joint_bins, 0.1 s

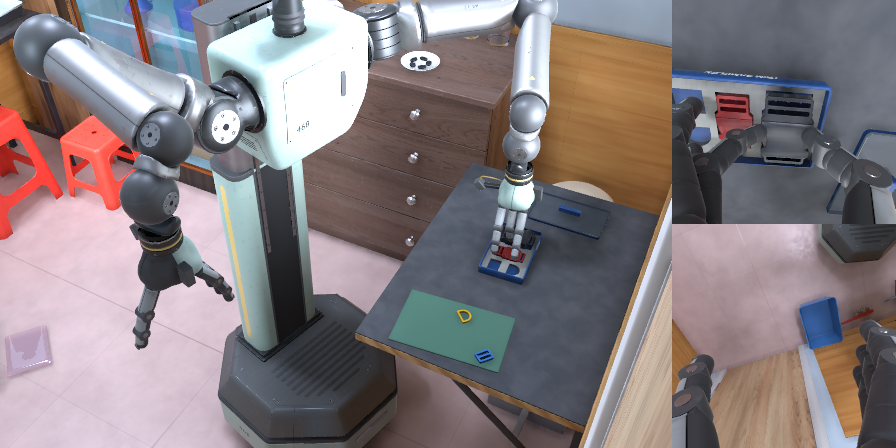R joints 9 136 -11 109 -73 43 18, 360 -526 1136, 0 0 -100, 0 100 0, 126, tips 0 -75 145, 23 74 147, 0 74 147, -23 74 147. L joints 102 51 -119 116 -69 -5 82, 469 272 843, 6 2 -100, -33 95 0, 31, tips 0 25 145, 23 -78 145, 0 -23 147, -23 -84 143. Torso joints 704. Base. Camera 1080 -859 1972, -55 51 -66, 71 71 -4

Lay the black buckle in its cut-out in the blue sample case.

128 128 128 128 128 128 128 255 128 128 128 128 128 128 128 128 128 128 128 128 128 128 128 128 128 128 128 33 128 128 128 128 128 128 128 128 128 128 128 128 128 128 128 128
